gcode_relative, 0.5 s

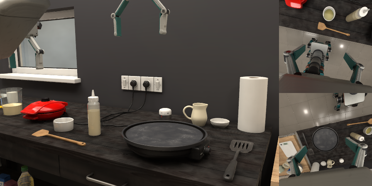R 480 -514 398, 0 0 -100, 0 100 0, 144. L 415 -57 290, 0 0 -100, 0 -100 0, 144. Camera -219 -922 355, 85 50 -16, 50 -86 -1

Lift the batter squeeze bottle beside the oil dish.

T1 G91 G1 X0.3 Y11.9 Z-17.5 A0.1 B2.3 C9.9 S99.8
